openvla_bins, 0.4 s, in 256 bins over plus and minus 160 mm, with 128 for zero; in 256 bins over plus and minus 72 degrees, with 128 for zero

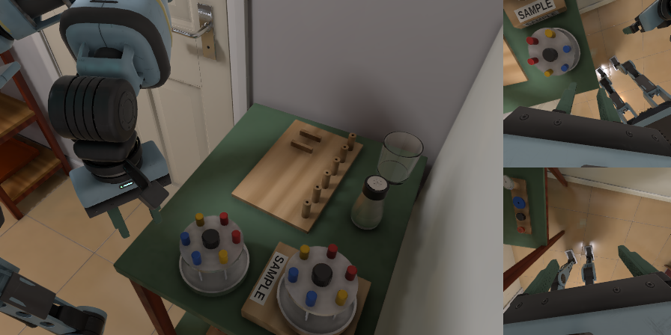R -190 434 568, 1 69 73, -10 72 -68, 110. L -167 80 557, 1 69 73, -85 38 -35, 39. Base. Camera 1474, -1 -69 -73

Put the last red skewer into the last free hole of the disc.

done
